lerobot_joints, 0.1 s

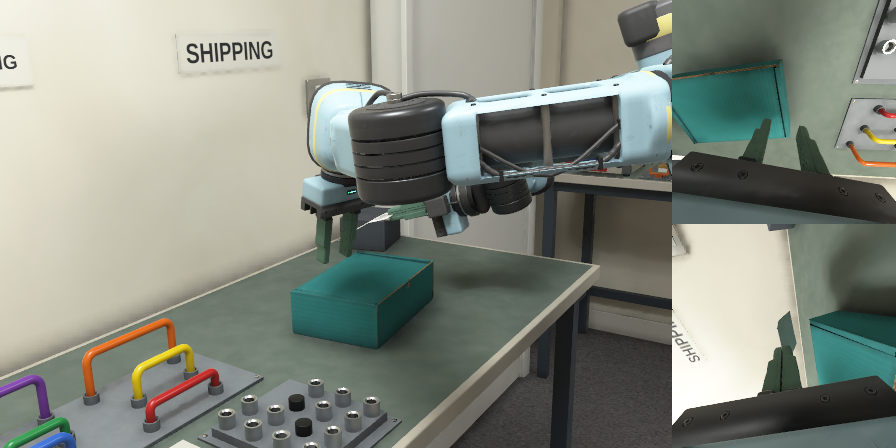R joints 93 32 -104 118 -7 -88 13, 552 -110 960, 96 -2 -29, -29 1 -96, 0. L joints 103 29 -86 90 77 -81 38, 564 120 954, 18 -8 -98, 39 92 0, 36. Torso joints 458. Base. Camera 104 1018 1265, 44 -86 -26, -90 -44 -4
{"right_j1.pos": 92.9, "right_j2.pos": 31.8, "right_j3.pos": -104.1, "right_j4.pos": 117.6, "right_j5.pos": -7.4, "right_j6.pos": -88.0, "right_j7.pos": 12.8, "right_grip.pos": 0, "left_j1.pos": 102.9, "left_j2.pos": 29.3, "left_j3.pos": -86.1, "left_j4.pos": 89.9, "left_j5.pos": 76.9, "left_j6.pos": -81.1, "left_j7.pos": 37.9, "left_grip.pos": 33, "t1.pos": 458.0, "forward.pos": 0.0, "left.pos": 0.0, "turn_left.pos": 0.0}

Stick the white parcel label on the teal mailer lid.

{"right_j1.pos": 91.3, "right_j2.pos": 22.7, "right_j3.pos": -103.0, "right_j4.pos": 114.9, "right_j5.pos": -6.3, "right_j6.pos": -95.0, "right_j7.pos": 12.3, "right_grip.pos": 0, "left_j1.pos": 103.1, "left_j2.pos": 20.5, "left_j3.pos": -85.8, "left_j4.pos": 73.7, "left_j5.pos": 78.7, "left_j6.pos": -78.7, "left_j7.pos": 23.6, "left_grip.pos": 33, "t1.pos": 458.4, "forward.pos": 0.0, "left.pos": 0.1, "turn_left.pos": 0.0}
